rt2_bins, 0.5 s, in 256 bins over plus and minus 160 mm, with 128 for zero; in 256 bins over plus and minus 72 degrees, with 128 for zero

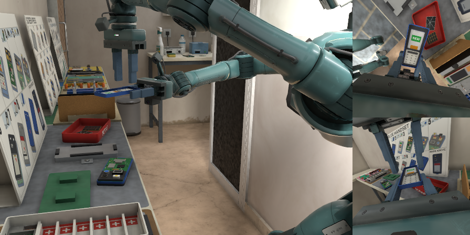R 557 142 103, 32 95 1, 95 -32 0, 49. L 558 144 145, 0 1 -100, 95 -32 -1, 45. Base. Camera 86 934 286, 37 -89 -26, -92 -39 1

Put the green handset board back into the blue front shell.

0 128 128 128 128 128 128 169 126 132 138 128 128 130 151 128 128 128
